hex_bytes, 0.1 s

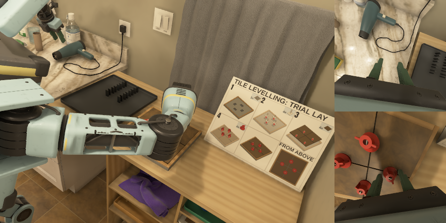R 114 704 814, 0 100 0, 100 0 -7, 44. L -474 535 1259, 19 90 38, 90 0 -44, 40. Base. Camera 752, 8 59 81, 99 -13 0

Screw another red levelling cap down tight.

8038047FD7FD8015419A3800800800800800800A38800800800
